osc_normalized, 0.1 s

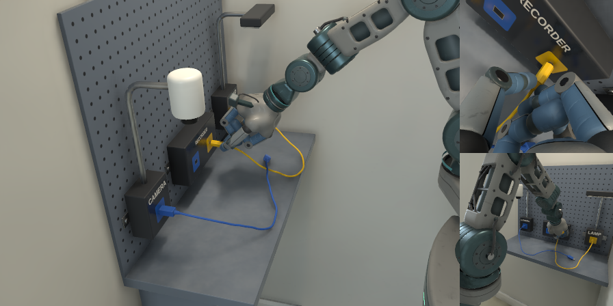R 643 -171 924, 70 7 -71, 9 -100 0, 3, tips 0 -12 157, -16 0 127, 0 10 157, 23 0 96. Base. Camera 208 717 1464, 38 -78 -50, -91 -40 -7

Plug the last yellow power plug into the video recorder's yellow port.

[0.016, 0.003, 0.001, 0.000, 0.000, 0.000, 0.97, 0.000, 0.000, 0.000, 0.000, 0.000, 0.000, 0.000, 0.000, 0.000, 0.000, 0.000, 0.000, 0.000, 0.000, 0.000]
